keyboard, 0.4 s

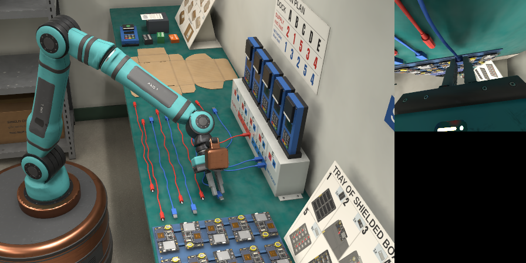R 99 1052 1179, 28 66 -69, 93 0 38, 14. Base. Camera 1098, 2 57 82, 100 -3 0

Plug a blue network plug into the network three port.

> d18 r18 w41 q16 x14
